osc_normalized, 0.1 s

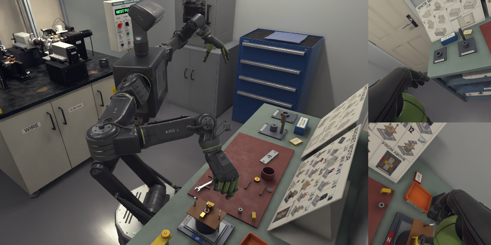R 400 -498 155, -11 -13 -98, 78 -63 0, 20, tips 15 23 125, 15 71 125, 6 44 74, -10 40 66, -21 39 59. L 332 302 306, 0 0 -100, -100 0 0, 96, tips 15 12 123, 21 -106 124, 4 -106 125, -13 -107 122, -28 -104 102. Base. Camera 376 -1083 775, -13 84 -53, 99 15 -1

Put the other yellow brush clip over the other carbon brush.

[0.073, 0.019, -0.033, 0.001, 0.002, -0.144, 0.60, 0.000, 0.000, 0.000, 0.000, 0.000, 0.000, 0.000, 0.000, 0.000, 0.000, 0.000, 0.000, 0.000, 0.000, 0.000, 0.000, 0.000, 0.000, 0.000, 0.000, 0.000, -1.00, 0.000, 0.000, 0.000, 0.000, 0.000, 0.000, 0.000, 0.000, 0.000, 0.000, 0.000, 0.000, 0.000, 0.000, 0.000, 0.000, 0.000, 0.000]
